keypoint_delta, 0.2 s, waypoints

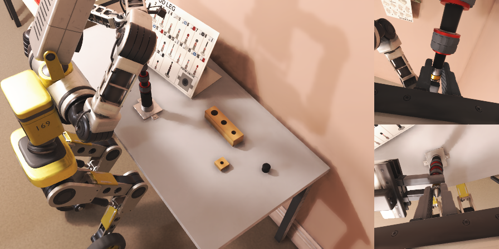R -161 867 1018, 0 100 0, 53 0 -85, 16. L -160 896 1014, 41 0 -91, 91 0 41, 17. Base. Camera 1186, 0 78 62, 100 0 0

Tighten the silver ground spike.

R501500499518500490482500510 L500500500484500494515500508
